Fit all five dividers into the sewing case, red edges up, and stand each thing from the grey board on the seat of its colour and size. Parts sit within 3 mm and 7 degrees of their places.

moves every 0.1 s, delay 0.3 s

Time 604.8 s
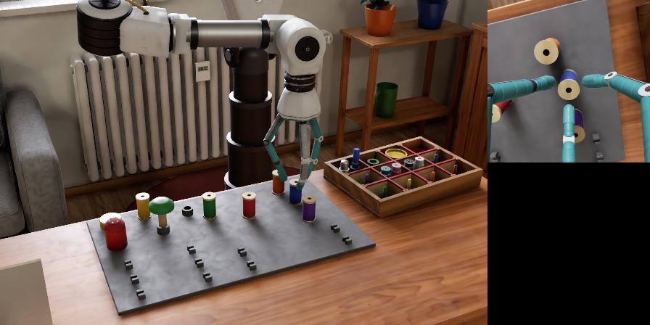C528 R528659531500600500594500466037t500475699i522513700m479512700e439574538

hold
hold
Rt500502500i497499500m503498500
Rt500508500i492496500m504497500
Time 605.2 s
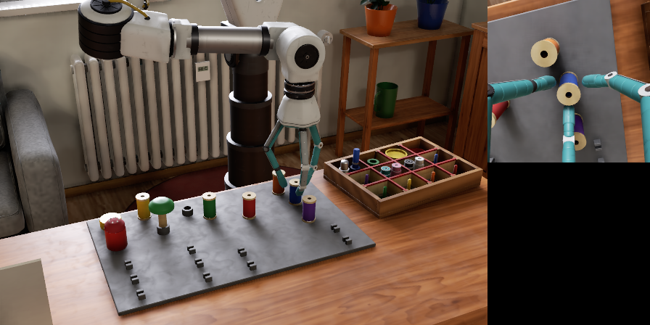C528 R528661531500600500594500466037t500475699i522513700m479512700e439576538

Rt500510500i495497500m504497500
Rt500504500i495497500m504498500
Rt500499500i499499500m501500500
Rt500506498i491495497m508496497
Rt500513496i484491494m515491494
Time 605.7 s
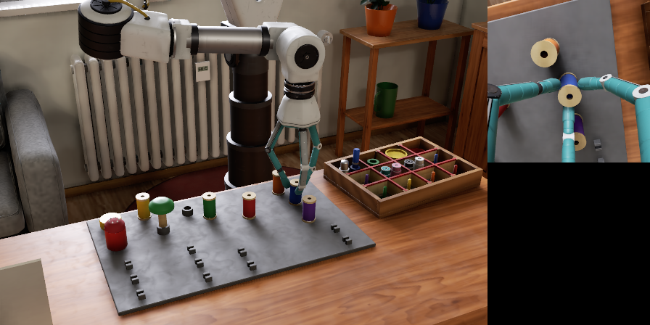C528 R528661531500600500594500466025t500483700i517510700m482510700e439576538

Rt500517494i478487491m521488491
R500499502
R501490503e495493500
R504480504m520488492e497488498
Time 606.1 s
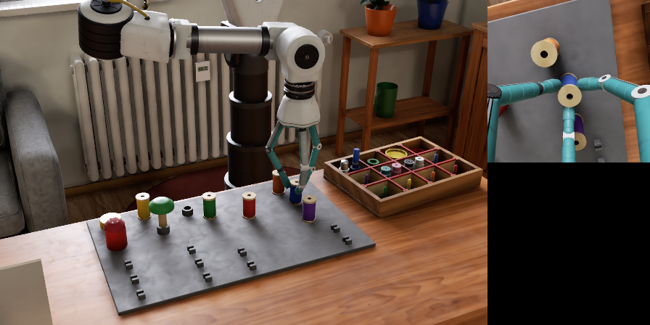C528 R528661531500600500594500466022t500484699i515509699m484509699e439576538

R516471509
R530467514
R545472521
R555480526
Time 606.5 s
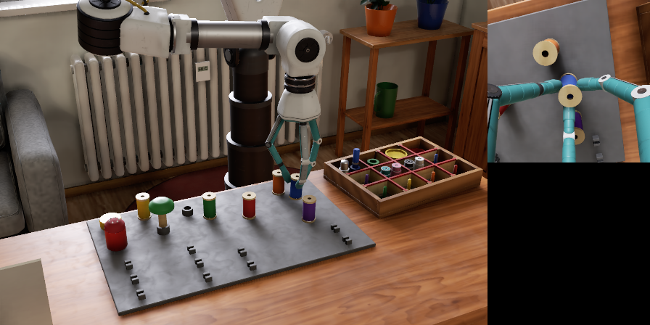C528 R529657531500600500594500465021t500484698i515509699m484510699e439574538

R560489528
R562494529e556503497
R563496529e556503500
R562497529e555501503
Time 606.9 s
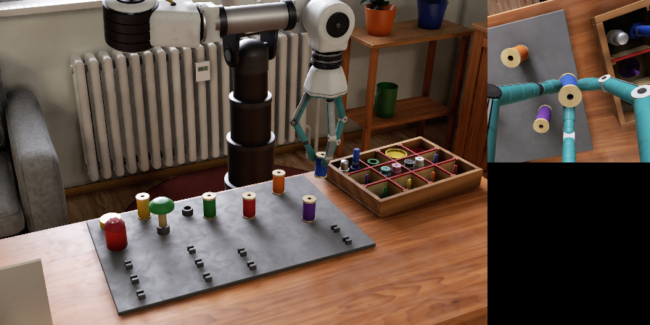C528 R544648538500600500594500466021t500484698i515509699m484510699e452571534

R562497529
R561497529i478488491
R561497529
R562498529
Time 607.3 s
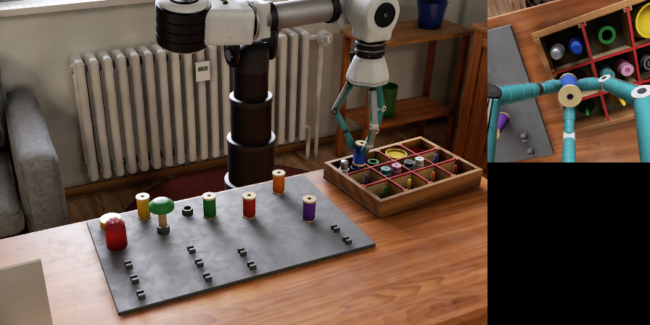C528 R564646546499600500594500466021t500484698i515509699m484510699e475572534

R562498529
R561498529
R558501528e548499525
R553506525e541500525
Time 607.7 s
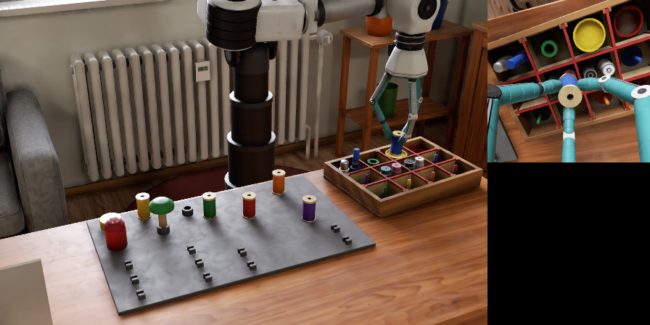C528 R589645556499600500594501466021t500485698i515509699m484510699e498573539

R538512518
R523516511
R509513505
hold
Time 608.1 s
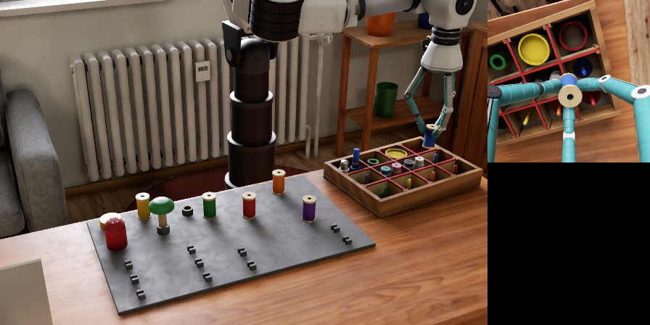C528 R607646565499600500594501466021t500485698i515509699m484510699e519572549

hold
hold
hold
R500509502500500499500
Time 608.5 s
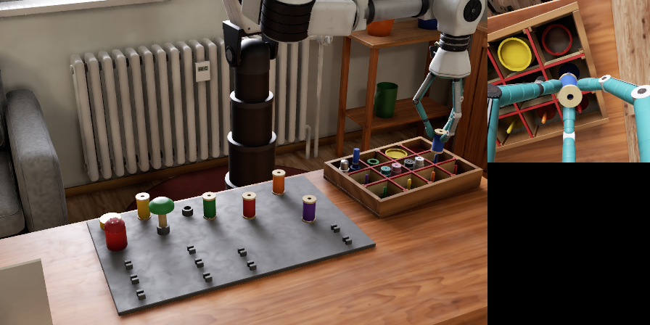C528 R613650567500600500594500466021t500485698i515509699m484510699e524574553

R499517502
R499524502500500499500
R500525502
R500522502
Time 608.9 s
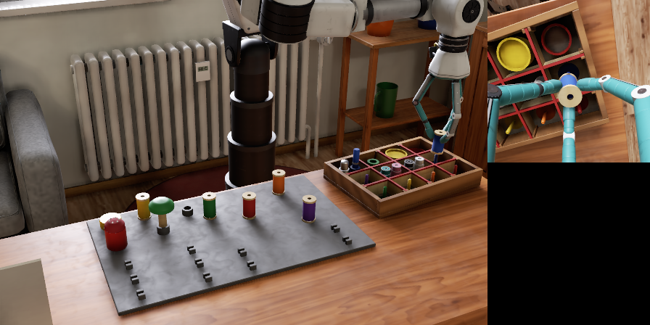C528 R613651567501600500594499466021t500485698i515509699m484510699e523574553

R500517502
hold
hold
hold
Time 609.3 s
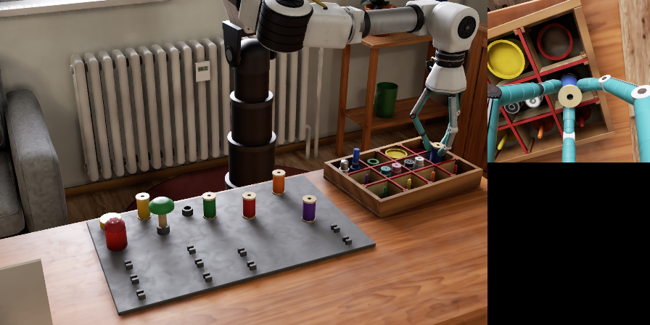C528 R612658567501600500594499466021t500485698i515509699m484510699e522579554

R500502501
hold
hold
R500503501
Rt500514496i478489491m521489493
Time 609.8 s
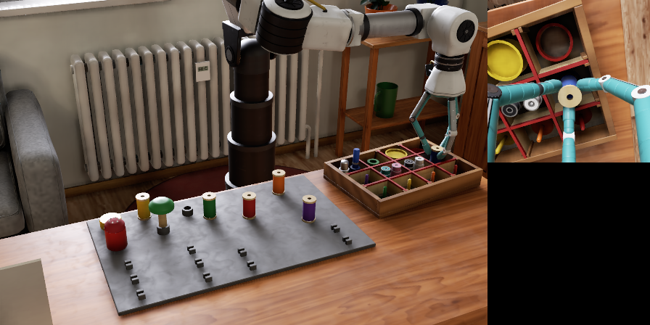C528 R612661567501600500594499466021t500484698i515509699m484509699e522580554

hold
hold
R500501501
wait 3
R500501501
hold
hold
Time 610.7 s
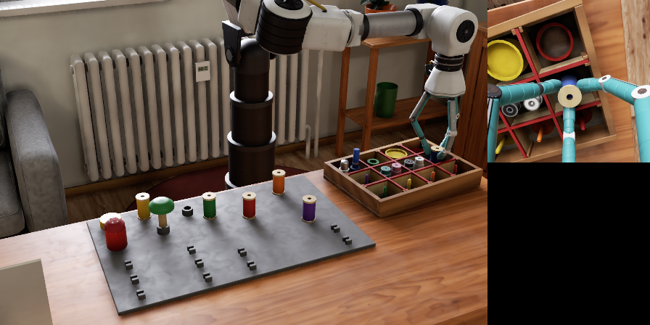C528 R612660567501600500594499466021t500484699i515509699m484510699e522580554

hold
Rt500510497i485492494m515492495
Rt500503499i495498499m504498499
Rt500499500i501500500m499500500
Rt500499500i501500500m499500500
Rt500498500i501501500m498501500
Rt500498500i501501500m498501500
Rt500494500i504502500m496502500
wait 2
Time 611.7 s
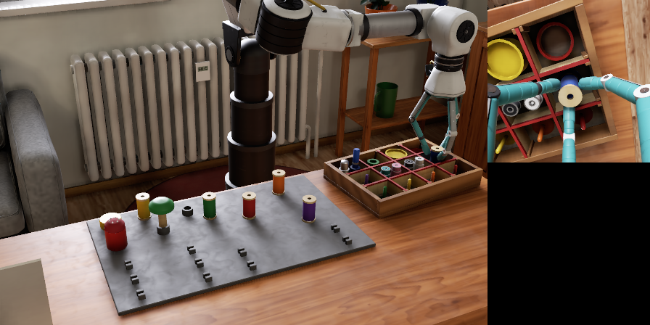C528 R612661567501600500594499466027t500482699i518511700m482511700e522580554

Rt500498501
hold
hold
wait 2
R500500502
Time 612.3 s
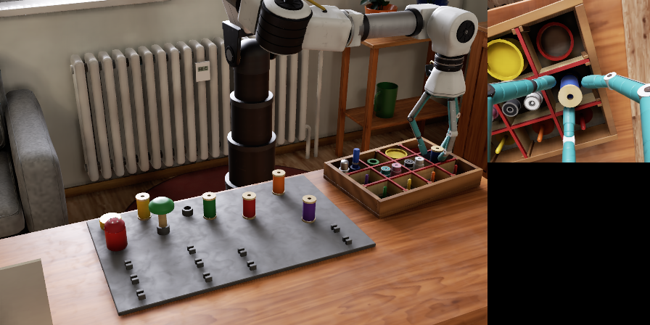C528 R612661567501600500594499466037t500475700i521513700m479513700e522580554

R500499502
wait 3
R501493502
R500485501
R495474498
R487469492500501500500
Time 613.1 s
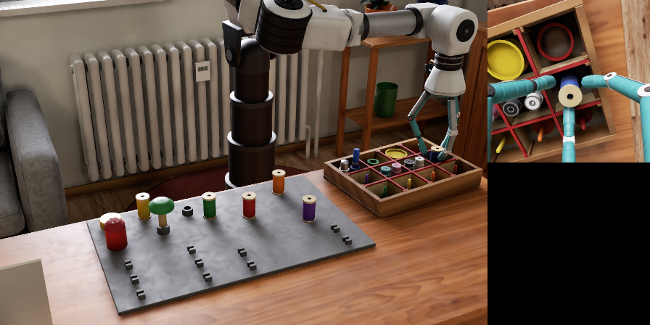C528 R612660567501600500594499466037t500475700i521513700m479513700e522580554

R473472483500502501500
R460481473500503501500
R451490467500503501500e446495469
R448496465500503501500e442497471
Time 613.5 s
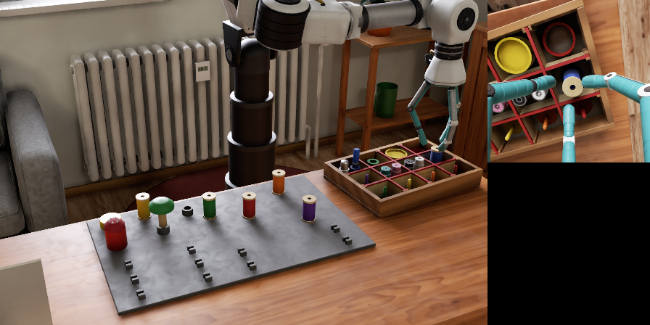C528 R611653566502600500594498465037t500475700i521513700m479513700e520577551

R447499465500503501500e441498475
R447500466500504501500e441500479
R448500465e440499482
R448500465500503501500e440497485
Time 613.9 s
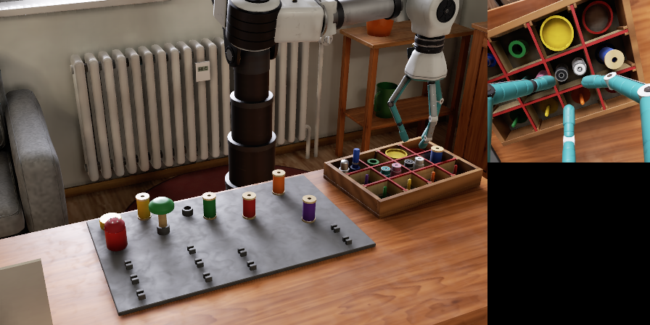C528 R595647555501600500592499462037t500475700i521513700m479513700e505574542

R448500465500503501500
R448500465500504501500
R448500466500504501500
R447500466500503501500
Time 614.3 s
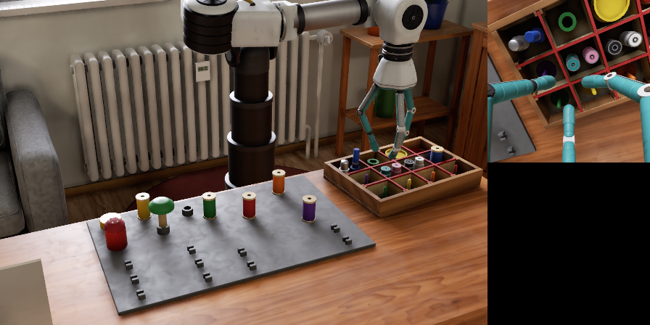C528 R576647542501600500591499458037t500475700i521513700m479513700e485573535

R447501465500503501500
R448502465500503501500
R451505468500503501500e453494504
R456509472500503501500
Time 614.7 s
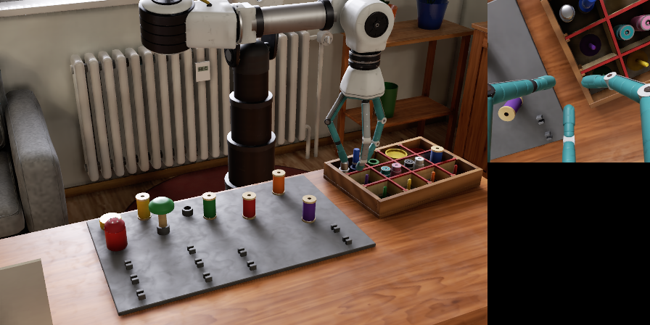C528 R559647531501600500589499455037t500475700i521513700m479513700e466572533

R468513480
R481515488
R492512496
R498506499
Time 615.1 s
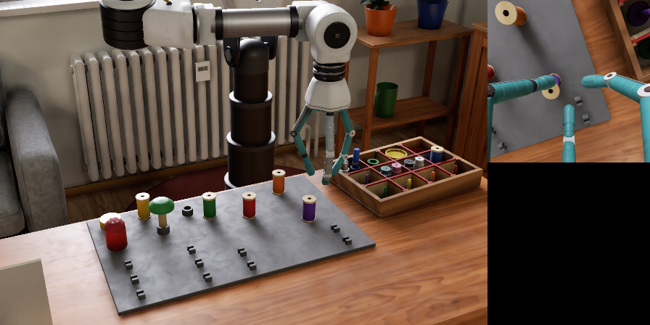C528 R541648518500600500588500452037t500475700i521513700m479513700e449570534

hold
hold
R501500502500501500500
hold
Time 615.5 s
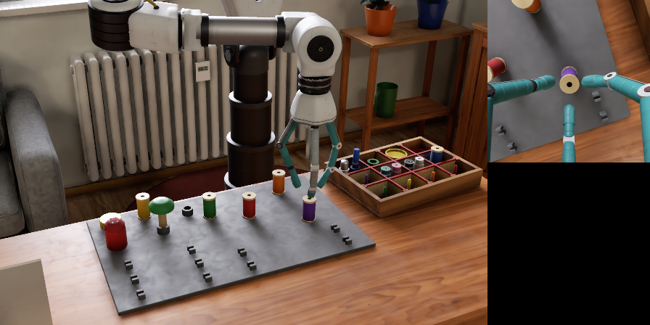C528 R534652514500600500587500450037t500475700i521513700m479513700e445571535

hold
R501506502
R501513502
R500519503
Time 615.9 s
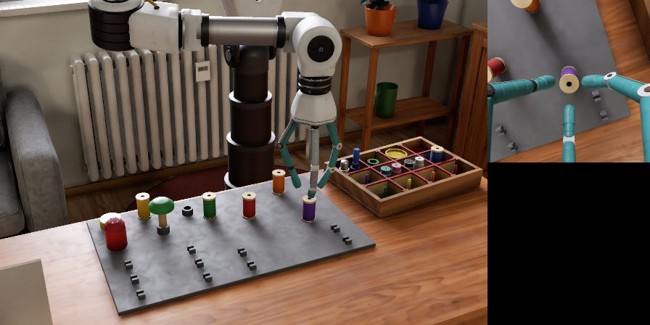C528 R534652514500600500586500450037t500475700i521513700m479513700e445571535

R500521502
R500518502
R501514502
hold
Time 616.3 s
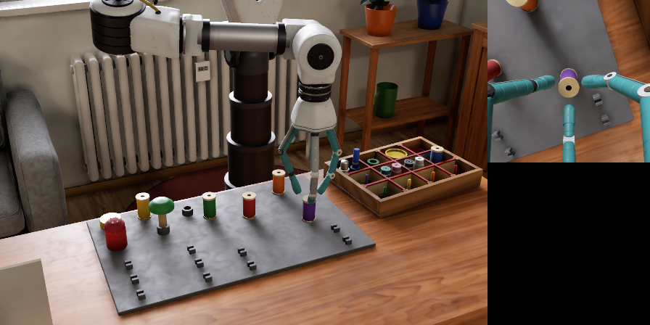C528 R534657514500600500586500450037t500475700i521513700m479513700e446573536

R500504502
hold
hold
Rt500506500i495497500m504497500
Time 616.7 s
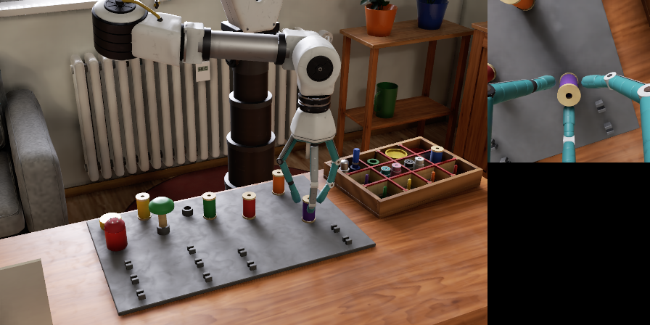C528 R534661514500600500586500450037t500475700i521513700m479513700e446576536

hold
Rt500506500i495497500m504497500
Rt500505500i495497500m505497500
Ri499499500
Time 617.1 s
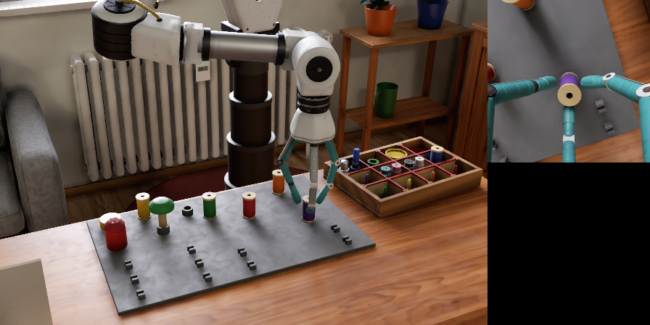C528 R534661514500600500586500450030t500479700i519511700m481511700e446576536

R501500502t500505498i494496498m505497498
Rt500511496i486492494m513493495
Rt500514495i481489492m517490493
R501495502m517489493
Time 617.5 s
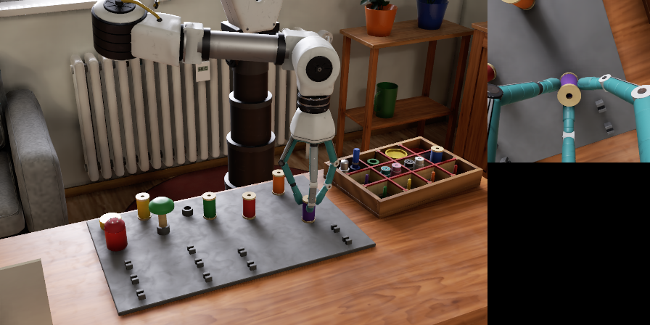C528 R534661514500600500586500450024t500482700i517510700m484510700e446576536

R501486503
R508476508
R520470519
R533471531
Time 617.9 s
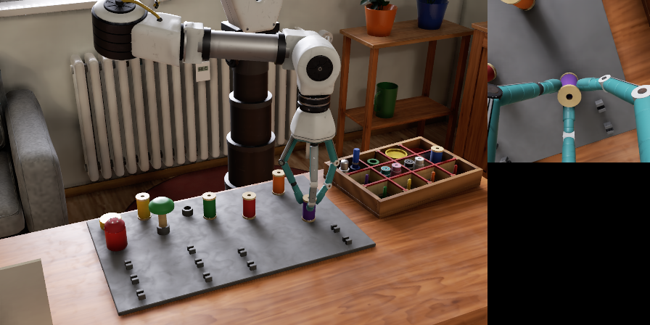C528 R534661514500600500586500450022t500484699i515509699m484509699e446575536

R544477539e533496494
R549485544e540498495
R551489545
R550493545
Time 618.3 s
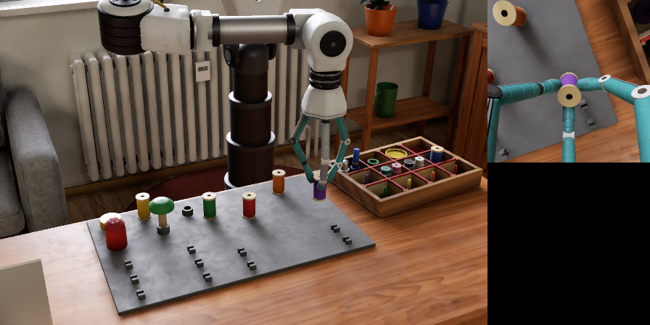C528 R541651520500600500586500450022t500484699i515509699m484509699e450573535

R547496543
R538502535
R526509524
R514512514
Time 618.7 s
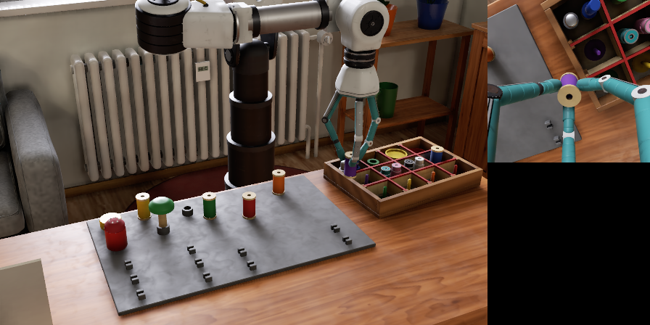C528 R559647535500600500586500450022t500484699i515509699m484509699e467572533

hold
hold
hold
hold
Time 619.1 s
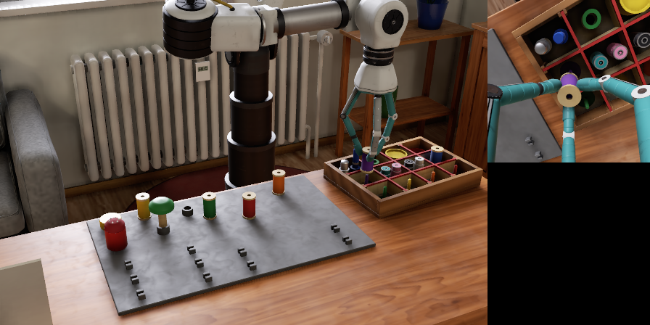C528 R568649543499600500586500450022t500484699i515509699m484509699e478575535

R501509503498500500500
R501517503
R501524503498500500500
R501525502i482490493m518490493
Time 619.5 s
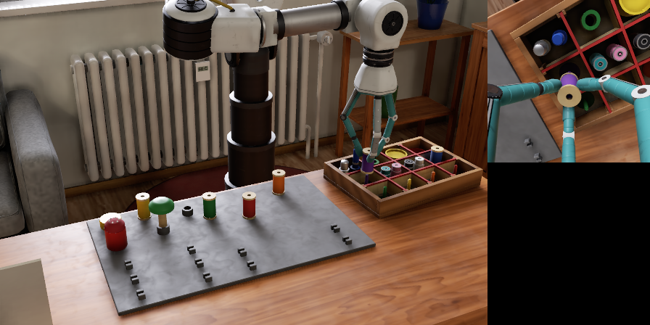C528 R568650543500600500586500450022t500484699i515509699m484509699e478576535

R500522502
R500516502e494505501
R500509502
hold
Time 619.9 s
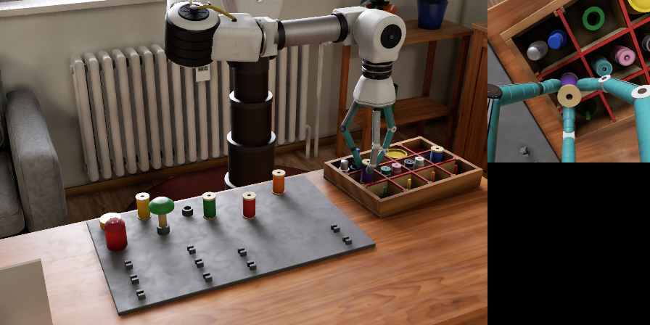C528 R568658543500600498586499450022t500484699i515509699m484509699e479579536

R501502502
hold
hold
Rt500506498i491495497m509495497
Rt500501500i500500501m500500501
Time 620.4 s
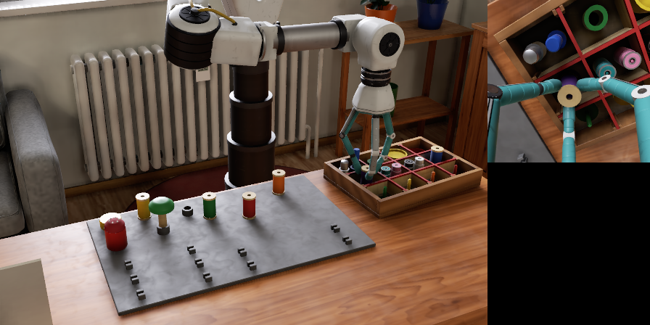C528 R568661543500600498586499450023t500483699i516509700m484510700e479580536

Rt500499500i501501500m499500500
Rt500499500i501501500m499501500
Rt500498499i501501499m499501499
Rt500497500i502501500m498501500
Rt500494500i505502500m496502500
Ri504502500
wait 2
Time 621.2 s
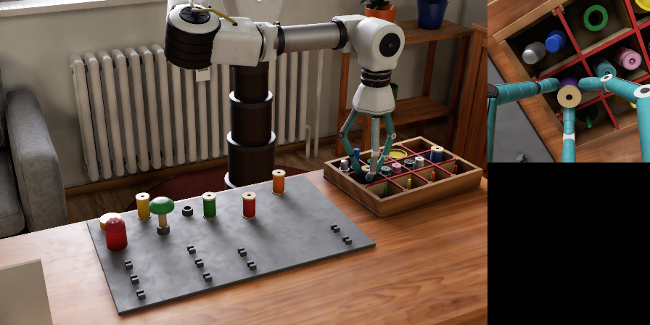C528 R568661543500600498586499450028t500480699i517511699m482511699e479581536

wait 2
R500492501
R499482501
R494472501
R485468502
